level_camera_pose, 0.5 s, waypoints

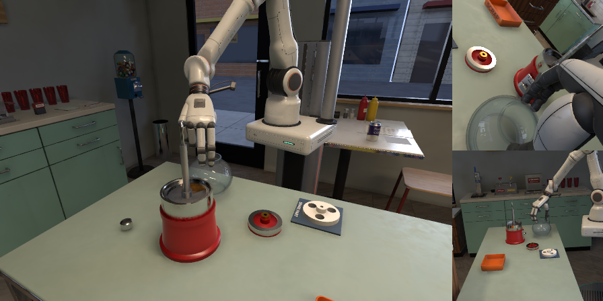R -63 309 725, 0 100 -2, 4 -2 -100, 71, tips 22 18 177, 33 112 178, 8 109 177, -14 61 79, -31 60 72. Base. Camera 450, 0 38 93, 100 1 0
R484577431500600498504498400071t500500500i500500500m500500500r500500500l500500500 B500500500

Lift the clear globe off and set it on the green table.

R483580431503600499504499400056t501524497i499488499m500491498l501499500
